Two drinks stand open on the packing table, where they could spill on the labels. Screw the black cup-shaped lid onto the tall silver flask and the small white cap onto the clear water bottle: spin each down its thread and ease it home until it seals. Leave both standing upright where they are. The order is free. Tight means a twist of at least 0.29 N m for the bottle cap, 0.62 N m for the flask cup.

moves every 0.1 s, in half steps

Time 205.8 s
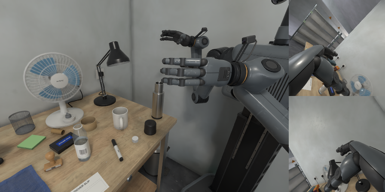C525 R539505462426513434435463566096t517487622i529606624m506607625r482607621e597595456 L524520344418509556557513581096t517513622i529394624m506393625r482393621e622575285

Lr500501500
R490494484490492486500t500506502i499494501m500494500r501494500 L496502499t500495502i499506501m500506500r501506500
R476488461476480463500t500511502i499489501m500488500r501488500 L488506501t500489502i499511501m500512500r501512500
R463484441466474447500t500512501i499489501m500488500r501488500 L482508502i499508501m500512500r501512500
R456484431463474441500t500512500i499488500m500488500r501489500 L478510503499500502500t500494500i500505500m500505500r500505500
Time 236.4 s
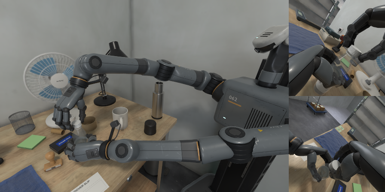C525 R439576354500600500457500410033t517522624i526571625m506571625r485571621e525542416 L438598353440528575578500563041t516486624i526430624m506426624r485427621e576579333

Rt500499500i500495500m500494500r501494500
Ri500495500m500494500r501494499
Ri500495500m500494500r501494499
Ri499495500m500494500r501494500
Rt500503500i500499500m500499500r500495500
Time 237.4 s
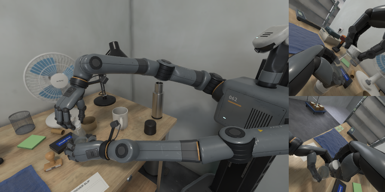C525 R439576353500600500454500411023t516525623i525565625m506563625r486558621e525541418 L438598353440527575578500563041t517485624i526429624m506426624r485427621e576579333

R500500500500560500500
R500500500500572500500t504523493i499486495m500491496
R502500500500582500500t504526492i499485495m500490496
R500502498500588500500t504529490i499484494 Lt501486498i500507499r499503499
R500500498500588500500
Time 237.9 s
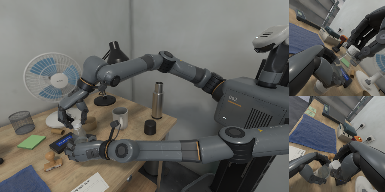C525 R439577354500600500408500460023t516524623i525564625m506563625r486558621e527533425 L438598353440528575578500563041t517485623i526429624m506426624r485427621e576579333

R500500498500590500500
R500500498500590500500t505529490m500489495
R501500498500590500500e510510409 Li500507498r499502500
R501500498502588500500
R501500496502560500500
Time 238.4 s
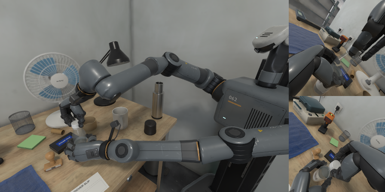C525 R438577354500600500408500540023t516525623i525564625m506563625r486558621e530534405 L438598353440528575578500563041t517485623i526429624m506426624r485427621e576579333

R501500498500524500500
R502500501t505527491m500490496
Rt504520495i499488496m500492497
Rt503517496i499490497m500493498
Rt501507499i500495499m500497499
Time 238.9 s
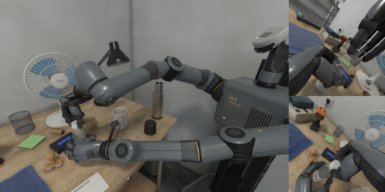C525 R439577354499600500413499549023t517524624i525565625m506563625r486558621e531536401 L438598353440528575578500563041t517485623i526429624m506426624r485427621e576579332

Rt499500500i500500499m500501500
Rt499500500i500501500r500501500
Rt500499500i500502500m500502500r500503500
Rt500499499i500502500m500502499r500504500
Rt500496500i500504500m500505500r499506500 Lt499486498i500507499m500503500r499502500
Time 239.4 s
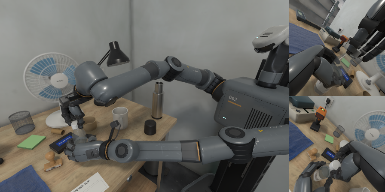C525 R439577354500600500413500549028t516522624i525568625m506566625r486561621e531536401 L438598353440528575578500563041t517485623i526429624m506426624r485427621e576579332

Rt500493500i501509500m500512500r499514500
Rt501495500m500510500r499514500
Rt501498500m500505500
Ri500501500
hold
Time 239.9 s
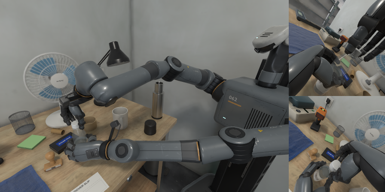C525 R439577354500600500413500549043t517517624i526576625m506577625r485576621e531536401 L438598353440528575578500563041t517485623i526429624m506426625r485426621e576579333

hold
R498500500500472500500
R498502499500434500500e490462585
R500500502500410498500
R502502501500400498500
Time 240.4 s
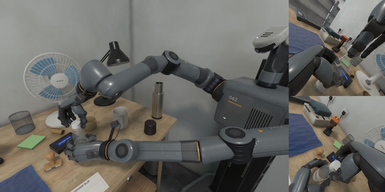C525 R439577353500600501401500511043t517517624i526576625m506576625r485577621e529531415 L438598353440527575578500563041t517485623i526429624m506426625r485426621e576579333

R502500500498396499500
R501500498498398500500e489520554
R500500498498400500500
R500498498498402500500e479562499
R500500500498416499500e478568470
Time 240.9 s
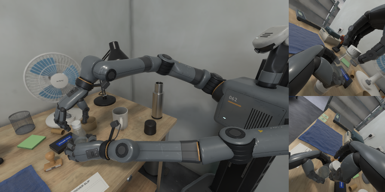C525 R439576353500600501425500434043t517517624i526576625m506576625r485577621e525539426 L438598353440528575578500563041t517485623i526429624m506426625r485426621e576580332

R497506505500452498500
hold
R502500500500498500500
hold
hold
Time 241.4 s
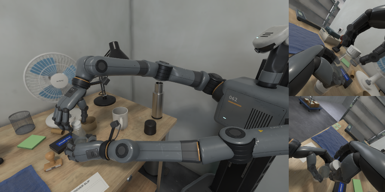C525 R440577353500600500449500414043t517517624i526576625m506576625r485577621e524544422 L438598353440528575578500563041t517485623i526429624m506426625r485426621e576579332

hold
Re503486497
R500500498e506474492
Re510470489
Re509472487
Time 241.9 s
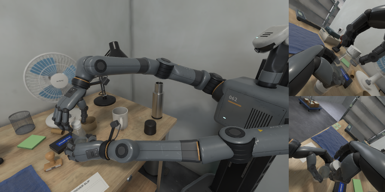C525 R439577353500600500449500414043t517517624i526576625m506576625r485577621e525540421 L438598353440528575578500563041t517485623i526429624m506426625r485426621e576579333

Re509474487
Re510476483 Li500507499m500504499r499503499
Re510478481
R498498500e511480479
Re510484481 Li500507498r499502500
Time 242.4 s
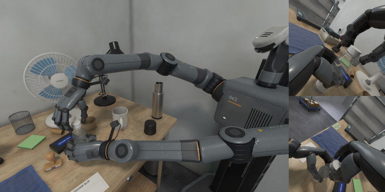C525 R439577353500600500449500414043t517517624i526576625m506576625r485577621e528534416 L438598353440527575578500563041t517485623i526429625m506426625r485427621e576579333

hold
hold
Li501507499r499502500
Li501507499r499503500
hold
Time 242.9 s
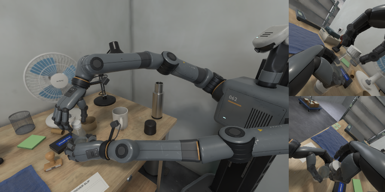C525 R439577353500600500449500414043t517517624i526576625m506576625r485577621e528533415 L438598353440528575578500563041t517485623i526429624m506426625r485426621e576579333

Rt500505500i500495500m500495500r500496500
Rt500506500m500494500r500495500
Ri499495500m500494500r500495500
Rt500505500i500495500m500494500r500495500
Rt500504500i499495500m500494500r500495500
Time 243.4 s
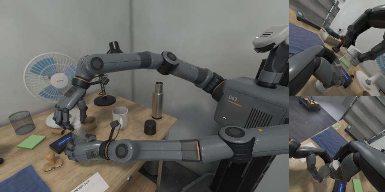C525 R439577353500600500449500414031t517523624i526570625m506569625r485571621e528533415 L438598353440528575578500563041t517485623i526429624m506426625r485427621e576579333

Rt500499500i499495500m500494500r500495500
Ri499494500m500499500r500495500
Rt500505499i500498499m500498499r501493500
Rt501519496i500494498m500496498
Rt502525493i499491496m500494497
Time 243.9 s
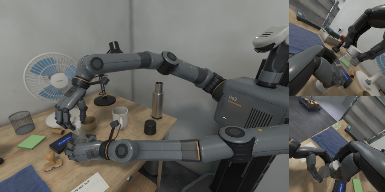C525 R439577353500600500449500414025t517524624i525566625m506566625r486561621e528533415 L438598353440528575578500563041t517485623i526429624m506426625r485427621e576579333

R500500498500514500500t502522494i499490497
R500498498500550500500i499488497m500491497r500499500e524448513
R500500500500580500500 Li501507499r499503499
R502502500500594500500t503522494
R500500500500596502500t504526491i499486495m500489496
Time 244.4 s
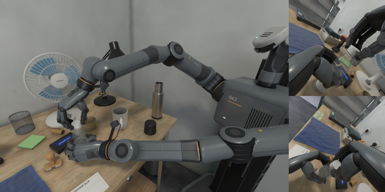C525 R440577353501600500419501442024t516526623i525565625m506567625r486560621e535521414 L438598353440528575578500563041t517485623i526429625m506426625r485427621e576579333

R498500500502600501500t504529490i499484495e532480438 Li501507498r499503499
R498500500502602501500m500488496e509514446 Li501507498r499502500
R498500499500602502500e491544447 Li501506499r499502500
R500500498500598502500e477574440
R500500500502568500500
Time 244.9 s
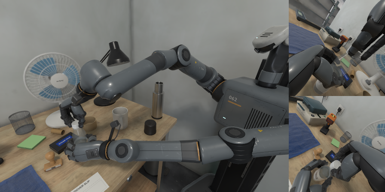C525 R439577353500600499404500529023t516526623i525565625m506567625r486560621e537526399 L438598353440528575578500563041t516486623i526429624m506427625r485426621e576579333

R500500502502530500500
R502500501t505527491i499485495
Rt505521494i499488496m500490496
Rt505524493i499486496m500489496
Rt505527491i499485495m500488496
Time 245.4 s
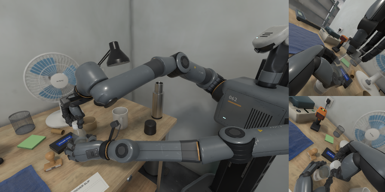C525 R439577354499600500413499549023t516526623i525565625m506567625r486560621e536531395 L438598353440528575578500563041t516486623i526430624m506427625r485426621e576579333

Rt503517495i499491497m500493497
Rt500503500i500498500m500499500 Li501506499r499503499
Rt500499500i500501500m500501500r500501500 Lt501486498i501506499r499503499
Rt500499500i500501500m500501500r500502500 Li501506499r499502500
Rt500499500i500501500m500502500r500503500 Li501506499r499502500
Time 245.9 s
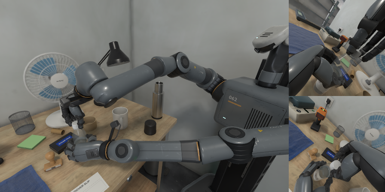C525 R439577353500600500413499549028t516524624i525567625m506569626r486561621e536531395 L438598353440528575578500563041t516486623i526430624m506426625r485426621e576579333

Rt500498500i500502500m500502500r500503500 Li501506499r499502500
Rt501494499i501507499m500507499r499510500 Li501506498r499503500
Rt501493500i501511499m500507499r499511500 Li501507498r499503500
Ri501507500r499511500 Li501507499r499503499
Li501506499r499503499
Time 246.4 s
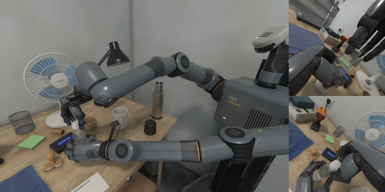C525 R439577353500600500413500549043t517518624i526577624m506577625r485573621e536531395 L438598353440528575578500563041t516485623i526429624m506426625r485426621e576579333

R500500500500486500500i500499500 Li501507499r499503499
R500502502500452498500m500499500e486464576 Li501507499r499502500
R501502504500422498500t500501500r500501500e473470620 Li501507499r499502500
R501498504498404499500 Li501507499r499502500
R500498502496398501500 Li501507498r499502500
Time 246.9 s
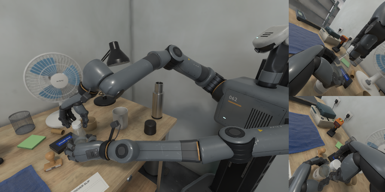C525 R440577354501600501400501501043t517517624i526576624m506576625r485576621e532525415 L438598353440528575578500563041t516485623i526429625m506426625r485426621e576579333

R500500500498400500500 Li501507498r499502500
R500500500498404500500 Lt501486498i501506499r499503500
R498500500498436500500 Li501506499r499503499
R497500503498474500500 Li501507499r499503499
Li501507499r499502500
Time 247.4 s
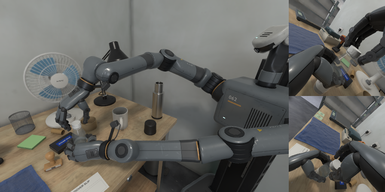C525 R439577354499600500420500440042t517517624i526576624m506576625r485577621e528531426 L438598353440528575578500563041t517485623i526429624m506426625r485426621e576579333

Li501507499r499502500
Li501507499r499502500
Li501507498r499503500
Rt500505500i500496500m500496500r500496500 Li501507498r499503500
Rm500495500r500495500 Li501507499r499503499
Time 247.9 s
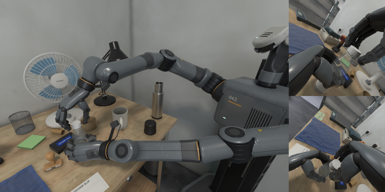C525 R440577354499600500420500440042t517518624i526576624m506576625r485577621e528531426 L438598353440528575578500563041t517485623i526429624m506426625r485426621e576579333

Rt500505500i500496500m500495500r500495500 Li501507499r499503499
Rt500504500i500496500m500495500r500495500 Li501507499r499503499
Rt500504500i500496500m500495500r500495500 Li501507499r499502500
Rt500504500i500496500m500495500r500495500 Li501507499r499502500
Rt500505500i500496500m500498500r500495500 Li501506499r499502500
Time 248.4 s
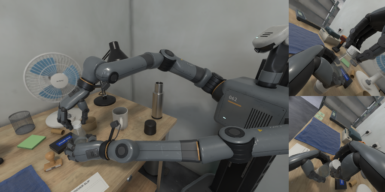C525 R440577354499600500420500440028t517525624i526570625m506568625r486568621e528531426 L438598353440528575578500563041t517485623i526430625m506426625r485426621e576579333

Rt500503499i500499500r500496500 Li501506498r499502500
Rt502517495i499491498m500495498 Li501506498r499502500
Rt503530489i499484495m500490496 Li501506499r499502500
R500500500500504500500 Li501507499r499503500
R500500500500514500500t503524492r500498500 Li501507499r499503499
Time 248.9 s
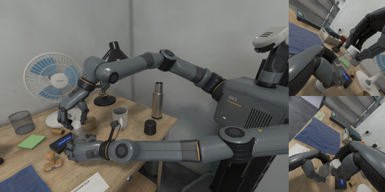C525 R440577354499600500420500440023t517528623i525568625m506567625r486563621e528531426 L438598353440528575578500563041t517485623i526429624m506426625r485426621e576579333

R500502500500524500500 Li501507499r499503499
R500504500500528500500 Li501507499r499503499
R500504500500528500500e507484486 Li501507499r499502500
R498506500500528500500t505528490i499484495m500489496 Li501507499r499502500
R498506500502528500500t506531488i499482494m500488496 Li501507499r499502500
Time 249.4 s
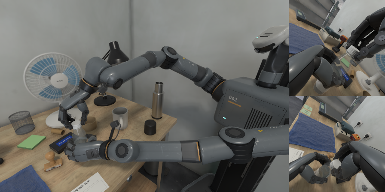C525 R440577354499600499408499461023t515528623i525567624m506567625r486562621e530528424 L438598353440527575578500563041t517485623i526429625m506426625r485426621e576580333

R498508500501528498500t507534485i498480493m500487495 Li501507499m500505499r499503500
R498508500500530498500 Li501507499r499503499
R499508502500530500500 Li500508499r499503499
R500508502502528500500t508534486m500486495 Li500508498r499503499
R500508500502528500500 Lt502487499i500508498r499503500
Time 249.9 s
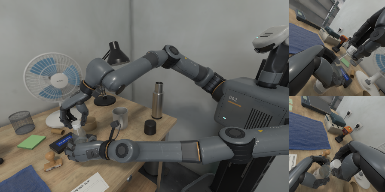C525 R440577354499600500401499486022t514529623i525567624m506568625r486562621e531526420 L438598353440527575578500563041t516485623i526429625m506426625r485425621e576580332

R498508500502530500500 Li501507498r499502500
R498508500502530500500 Li501507498r499503500
R499508502500526498500e504498474 Li501507498r499503499
R499508502500520498500t512534486 Li501507498r499503499
R499508502502514500500 Li501507498r499503499
